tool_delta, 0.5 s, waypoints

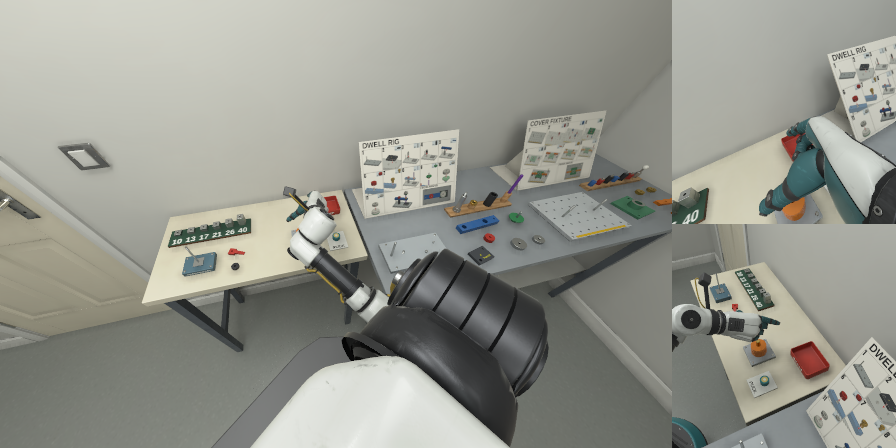R -120 526 533, -61 67 42, 49 -9 87, 72, tips 15 -12 123, 15 105 124, 6 43 74, -10 40 66, -22 39 60. Base. Head -47 49. Camera 694, 0 76 66, 100 0 0

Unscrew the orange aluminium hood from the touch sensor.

R470518515504475511499t500500500i500500500m500500500r500500500l500500500 B500500500
